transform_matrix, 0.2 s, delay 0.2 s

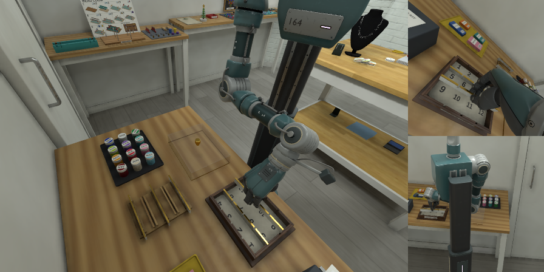R 409 89 64, -3 0 -100, 92 -38 -3, 0, tips 15 39 124, 24 53 126, 6 54 125, -9 40 62, -20 38 55. Base. Camera 735 96 586, -61 -38 -69, -56 83 4
matrix: 0.384 0.923 -0.034 0.409 0.923 -0.384 0.001 0.089 -0.012 -0.031 -0.999 0.064; gripper: 0.000; thumb: 0.015 0.039 0.124; index: 0.024 0.053 0.126; middle: 0.006 0.054 0.125; ring: -0.009 0.040 0.062; little: -0.020 0.038 0.055
base: 0.000 0.000 0.000

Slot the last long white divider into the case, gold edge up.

matrix: 0.410 0.912 -0.031 0.410 0.911 -0.411 -0.031 0.090 -0.041 -0.016 -0.999 0.060; thumb: 0.016 0.052 0.119; index: 0.022 0.046 0.123; middle: 0.005 0.048 0.122
